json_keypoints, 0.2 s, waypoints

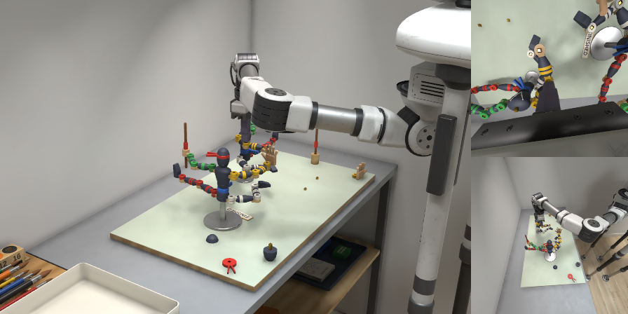R 776 1 199, -1 0 -100, -26 97 0, 0. Base. Camera -318 1373 866, 59 -71 -38, -77 -64 1
{"arm": {"points": [776.6, 0.5, 318.6, 778.3, -8.8, 198.6, 773.1, 10.5, 198.7]}, "base": [0.0, 0.0, 0.000]}

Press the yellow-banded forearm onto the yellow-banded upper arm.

{"arm": {"points": [776.7, -0.2, 341.6, 782.8, -27.1, 221.6, 768.2, 27.0, 221.7]}, "base": [0.3, -0.3, 0.000]}
